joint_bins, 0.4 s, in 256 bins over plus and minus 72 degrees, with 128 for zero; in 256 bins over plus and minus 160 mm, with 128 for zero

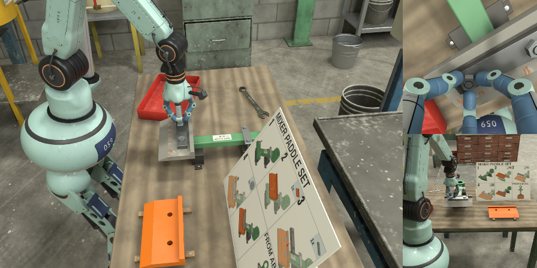R joints 3 8 125 2 38 129, 364 -15 121, 1 1 -100, -68 -73 -1, 20, tips 0 -18 147, 14 8 146, -17 9 147. Torso joints 274. Base. Camera 683 -880 783, -22 75 -62, 97 24 -4

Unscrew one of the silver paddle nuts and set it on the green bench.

128 128 128 128 128 128 4 128 133 127 126 127 127 132 126 127 128 128 128 128
